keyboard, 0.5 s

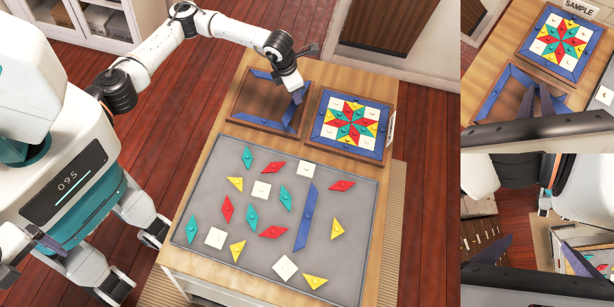R -384 710 123, 0 100 0, 56 0 83, 128. L 218 849 702, 35 93 11, 31 0 -95, 14. Base. Camera 936, 1 86 50, 100 -1 0

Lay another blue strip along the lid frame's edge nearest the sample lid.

L> d20 f31 w16 q8 x5
